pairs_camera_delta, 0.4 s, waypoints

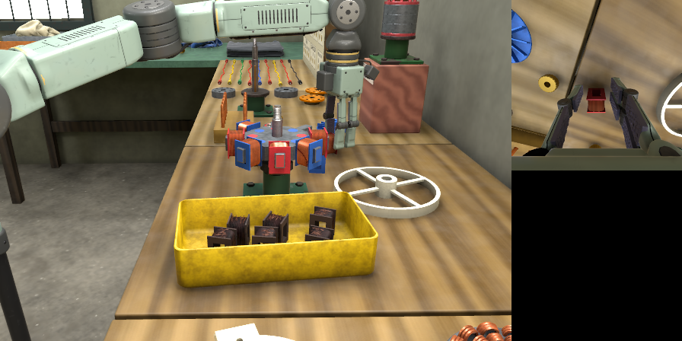R 170 -73 932, 0 92 38, 39 35 -85, 46. Base. Camera 328, -1 -92 -38

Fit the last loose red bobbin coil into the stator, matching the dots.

position x=+0 y=+7 z=+3 rotation rx=+0.0 ry=+0.1 rz=-0.1 grip=-26 | base forward=+0 left=+0 turn_left=+0.0
